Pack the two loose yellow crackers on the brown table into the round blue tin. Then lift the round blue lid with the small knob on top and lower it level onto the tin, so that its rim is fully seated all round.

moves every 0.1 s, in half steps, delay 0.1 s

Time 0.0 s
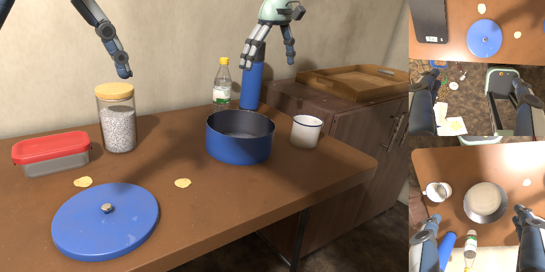C527 R542537426500600500413500451126t500425646i512574647m488574647e557480407 L457523332500600500587500549126t500575645i512426647m488426647e477469318

R500498500 L500498500
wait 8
R507498500 L501502504t500499500i500501500m500501500
R538498499500506500500 L491526523504502502500t500488500i500512500m500512500
R574498500500512500500 L480556546508506505500i500512500m500512500
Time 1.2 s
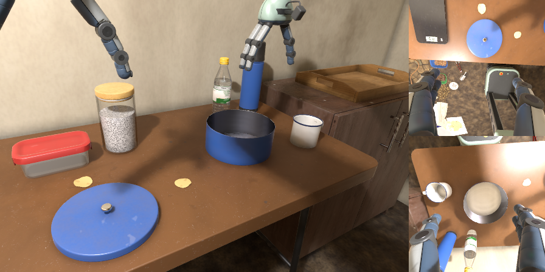C527 R542537426500600500413500451126t500425646i512574647m488574647e557480407 L457523332500600500587500549126t500575645i512426647m488426647e477469319

R607498500500518500500 L470582567512510507500t500489500i500511500m500511500
R623500499500520500500 L463596579515510509500t500492499i500511499m500511499
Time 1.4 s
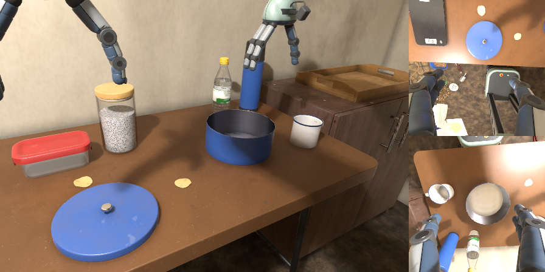C527 R546537426500600500412500453126t500425646i512574647m488574647e561480407 L456526334499600502588500548114t500566646i512435647m488435647e476472320

R630500499500522500500 L461602583515510509500t500494500i500511500m500511500
R632500498500522500500 L459604584517510511500t500494500i500511500m500511500
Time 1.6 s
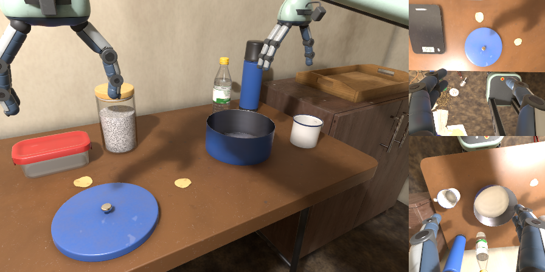C527 R556537426500600500409500458126t500425646i512574647m488574647e570481406 L453534341498600505589500545104t500561646i512440647m488440647e474479324

R630498499500520500500 L461606583517512511500t500494500i500512499m500512499
R626498499499520498500 L461606583517512511500t500493500i500512496m500512496
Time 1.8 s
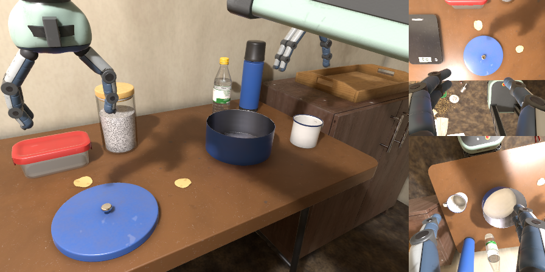C527 R566537426500600500407500464126t500425646i512574647m488574647e579481405 L449543348495599510590500543093t500558646i512448647m488448647e472486328

R607498500499518498500 L461606583517510511500t500492500i500512491m500512491
R585498499499514498500 L461606583515510512500t500492500i500513485m500513485
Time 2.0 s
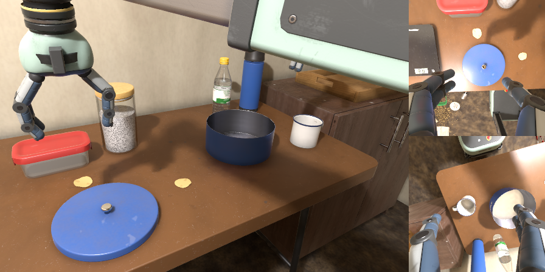C527 R577537426499600500405499469126t500425646i512574647m488574647e588481404 L446551354493599514592501540082t500554646i512455645m488455645e470493331

R554498498 L461608583515510512500t500491497i500504493m500504493
L461610580515510512500t500491493i500504493m500504493
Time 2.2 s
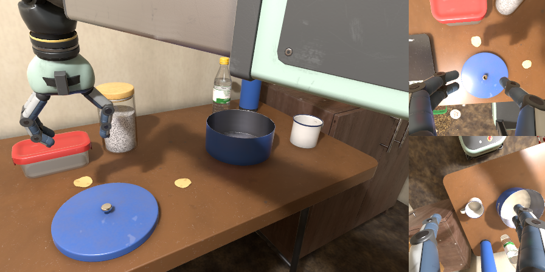C527 R585537426500600500404500474126t500425646i512574647m488574647e595481404 L443560361491598518593502537068t500549646i512464638m488464638e468501335

L461610580515510512500t500491490i500502497m500502497
L462612577515510512500t500491488
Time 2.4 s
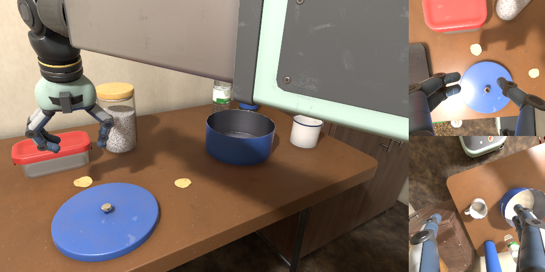C527 R588537426500600500403500475126t500425646i512574647m488574647e598481403 L440569368489597522594503535060t500543643i512466634m488466634e466509339

L464610573514510510500t500496493i500501498m500501498
L467608567512508511500t500497495
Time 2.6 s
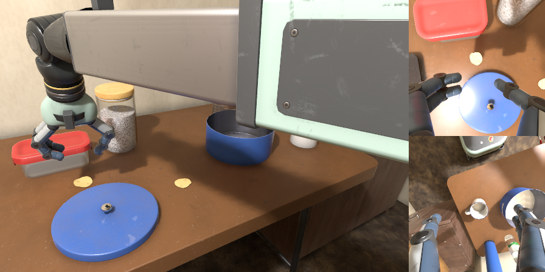C527 R588537426500600500403500475126t500425646i512574647m488574647e598481403 L436578375486596526595505532052t500537636i512468632m488468632e464517343

L474594552510506508500t500498496
L482576538507504507500t500498501i500502499m500502499
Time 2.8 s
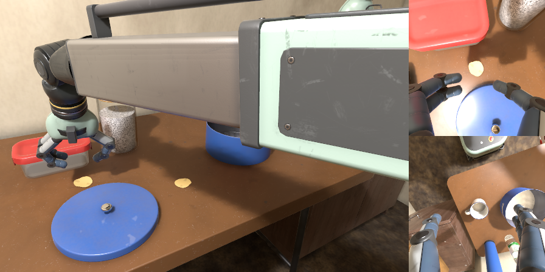C527 R588537426500600500403500475126t500425646i512574647m488574647e598481403 L433587380485594530595506530050t500535632i512469631m488469631e462526347

L490548521t500500501i500499500m500499500
L497524509t500499499i500499500m500499500
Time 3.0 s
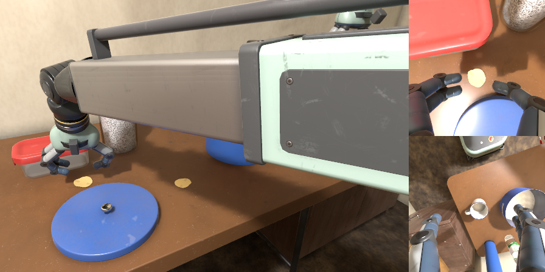C527 R588537426500600500403500475126t500425646i512574647m488574647e598481403 L432594384483593532595507529048t500534630i512469630m488469630e461532349

Li500499500m500499500
hold
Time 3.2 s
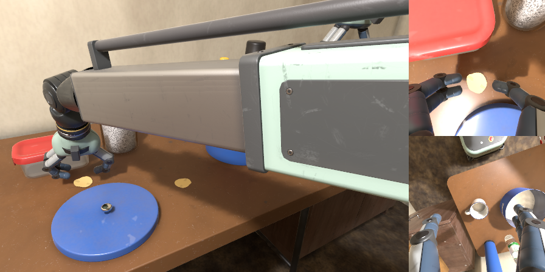C527 R588537426500600500403500475126t500425646i512574647m488574647e598481403 L431597385483593533596508529048t500534632i512468630m488468630e460535350

hold
hold
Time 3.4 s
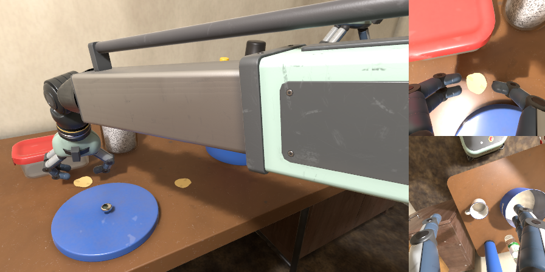C527 R588537426500600500403500475126t500425646i512574647m488574647e598481403 L431598385482593533596508529047t500533629i512468630m488468630e461535350

hold
L500496500
R503496501
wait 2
R500498500
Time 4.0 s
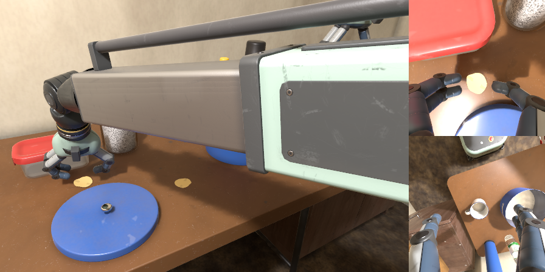C527 R588537426500600500403500475126t500425646i512574647m488574647e598481403 L431597385482593533596508529047t500533629i512468630m488468630e461535350

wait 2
L502500499
L500504500
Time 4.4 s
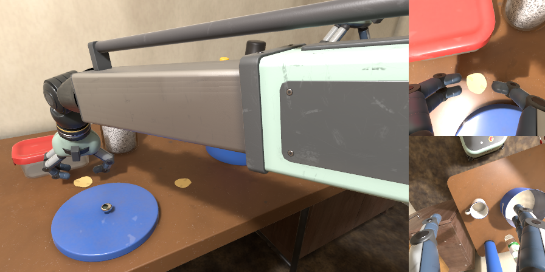C527 R588537426500600500403500475126t500425646i512574647m488574647e598481403 L431597385482593533596508529047t500533629i512468630m488468630e461535350

L500510500
L499512503
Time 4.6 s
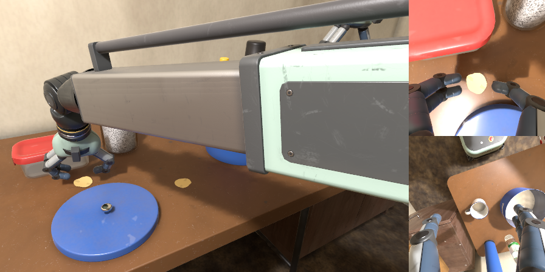C527 R588537426500600500403500475126t500425646i512574647m488574647e598481403 L431598385482593533596508529047t500533629i512468630m488468630e461536350

L499514503
L499514503
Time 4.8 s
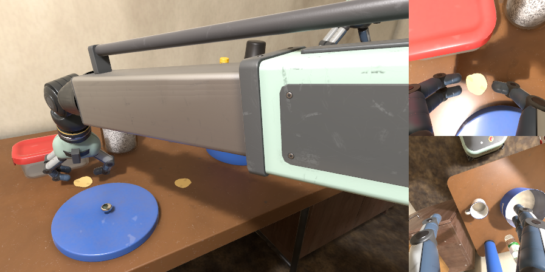C527 R588537426500600500403500475126t500425646i512574647m488574647e598481403 L431599386482593533596508529047t500533629i512468630m488468630e460536350

L498514501
L500514500
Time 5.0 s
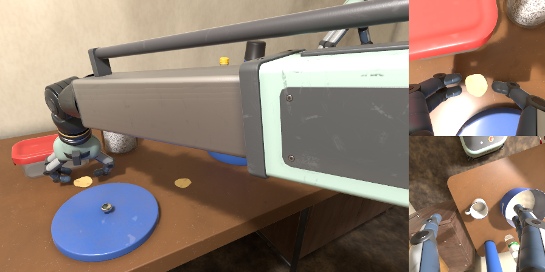C527 R588537426500600500403500475126t500425646i512574647m488574647e598481403 L431600386482593533596508529047t500533629i512468630m488468630e460538350

L500512500
L500512500
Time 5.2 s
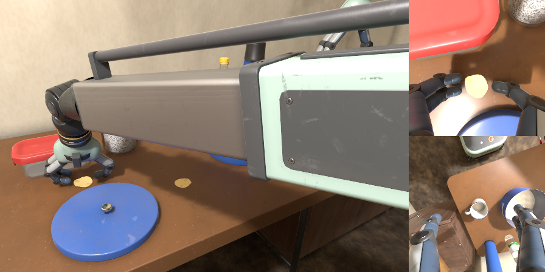C527 R588537426500600500403500475126t500425646i512574647m488574647e598481403 L431602386482593533596508529047t500533629i512468630m488468630e460539350

L500512500
L500514500
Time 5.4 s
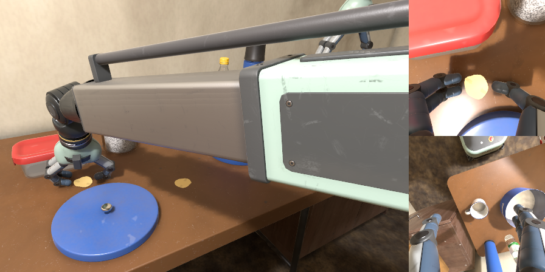C527 R588537426500600500403500475126t500425646i512574647m488574647e598481403 L431602386482593533596508529047t500532629i512468630m488468630e460540350

L500498500m500500501
Lt500501501
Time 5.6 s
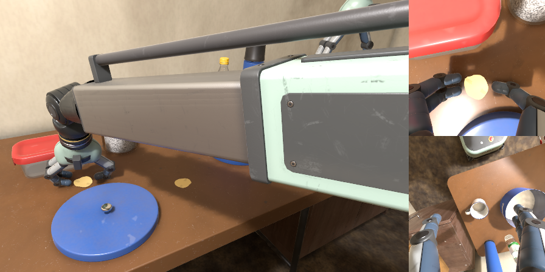C527 R588537426500600500403500475126t500425646i512574647m488574647e598481403 L431603386482593533595508529047t500532628i512468630m488468630e460540350

hold
Lt500501501
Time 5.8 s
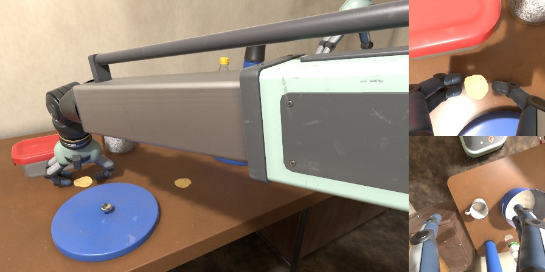C527 R588537426500600500403500475126t500425646i512574647m488574647e598481403 L431602386482593533596508529047t500533629i512468630m488468630e460540350

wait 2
Lt500495500i500505500m500505500
Lt500490500
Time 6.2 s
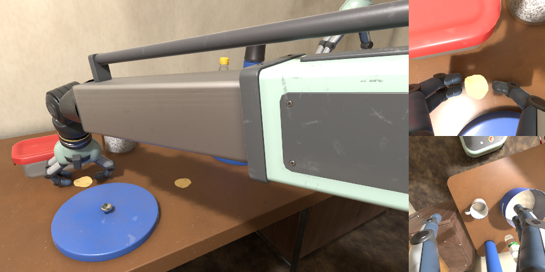C527 R588537426500600500403500475126t500425646i512574647m488574647e598481403 L431602386482593533595508529048t500533629i512468630m488469630e460540350

L502500499
Lt500495500i500505500m500505500
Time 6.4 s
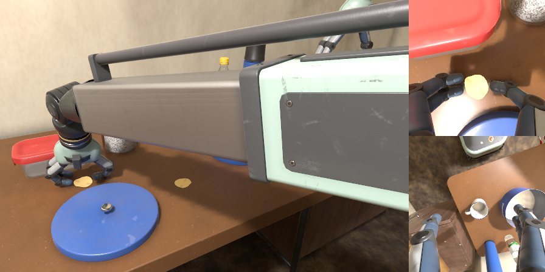C527 R588537426500600500403500475126t500425646i512574647m488574647e598481403 L431602386482593533595508529038t500527630i512472630m488472630e460540350

Lt500498500i500505500m500505500
hold
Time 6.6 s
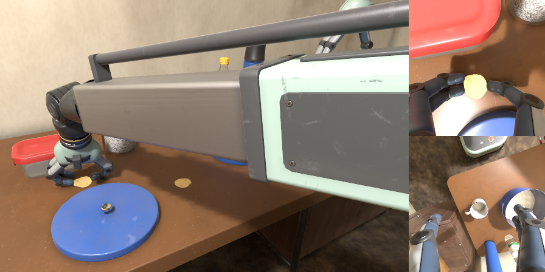C527 R588537426500600500403500475126t500425646i512574647m488574647e598481403 L431602386482593533596508529033t500524630i512474630m488474630e460540350

Lt500502499i500501500m500501500
Lt500499498i500501499m500502499
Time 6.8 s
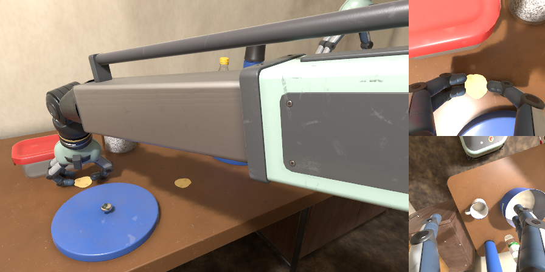C527 R588537426500600500403500475126t500425646i512574647m488574647e598481403 L431602386482593533596508528031t500524630i512477630m488475630e460540350

L506500501499500498500t500497498i500502499m500503499
L527500504492500495500t500495499i500503499m500504499
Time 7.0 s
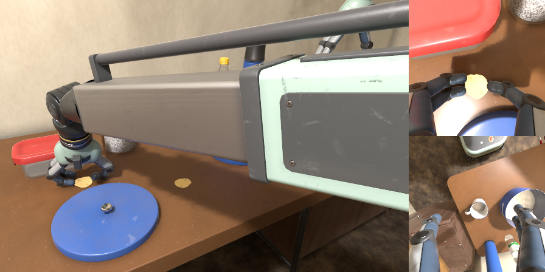C527 R588537426500600500403500475126t500425646i512574647m488574647e598481403 L431602386482593533596508528031t500525629i512477630m488475630e460540350

L553500508486500493500t500496499
L575500513481500489500m500505499
